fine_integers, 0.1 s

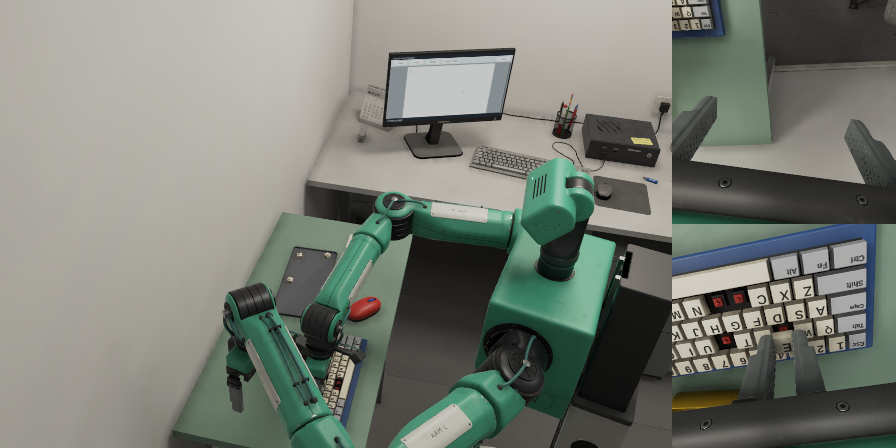R 479 217 63, 0 0 -100, -22 98 0, 15. L 520 430 273, 0 0 -100, 0 100 0, 110. Base. Camera 34 1175 1317, 32 -74 -59, -90 -43 4
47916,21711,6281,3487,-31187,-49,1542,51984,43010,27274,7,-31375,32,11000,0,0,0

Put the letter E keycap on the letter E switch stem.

47973,21693,6128,3476,-31187,-46,0,51982,43023,27265,7,-31378,25,11000,-9,-7,2
